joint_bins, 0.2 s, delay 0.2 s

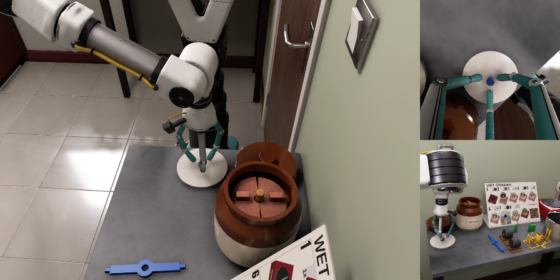R joints 105 11 -117 103 -84 64 69, 395 76 34, 0 0 -100, -94 -33 0, 35, tips 0 -25 199, 20 12 199, -21 12 199. Torso joints 328. Camera 949 232 703, -68 -16 -72, -22 98 -2

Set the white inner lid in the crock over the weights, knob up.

128 128 128 128 128 128 128 29 128 132 128 125 127 128 131 126 128 128
